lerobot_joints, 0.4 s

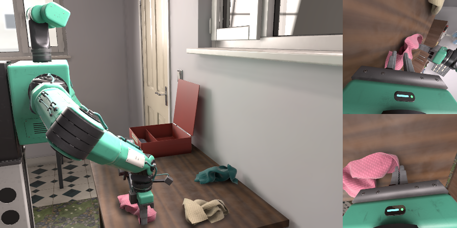R joints 81 82 -122 127 62 -59 53, 344 -406 16, 0 0 -100, 0 -100 0, 2. L joints 28 8 -72 105 41 -57 77, 350 -227 42, 0 -76 -65, 1 -65 76, 20. Torso joints 686. Base. Camera 130 -1332 618, 32 92 -23, 94 -33 -2
{"right_j1.pos": 81.1, "right_j2.pos": 82.0, "right_j3.pos": -122.3, "right_j4.pos": 126.6, "right_j5.pos": 61.5, "right_j6.pos": -58.9, "right_j7.pos": 53.1, "right_grip.pos": 2, "left_j1.pos": 28.1, "left_j2.pos": 7.6, "left_j3.pos": -71.9, "left_j4.pos": 105.4, "left_j5.pos": 40.8, "left_j6.pos": -57.0, "left_j7.pos": 76.7, "left_grip.pos": 18, "t1.pos": 686.1, "forward.pos": 0.0, "left.pos": 0.0, "turn_left.pos": 0.0}

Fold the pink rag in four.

{"right_j1.pos": 81.1, "right_j2.pos": 82.0, "right_j3.pos": -122.3, "right_j4.pos": 126.6, "right_j5.pos": 61.5, "right_j6.pos": -58.9, "right_j7.pos": 53.1, "right_grip.pos": 0, "left_j1.pos": 27.6, "left_j2.pos": 5.8, "left_j3.pos": -72.5, "left_j4.pos": 103.2, "left_j5.pos": 39.6, "left_j6.pos": -56.3, "left_j7.pos": 76.6, "left_grip.pos": 18, "t1.pos": 686.0, "forward.pos": -0.1, "left.pos": 0.2, "turn_left.pos": 0.0}
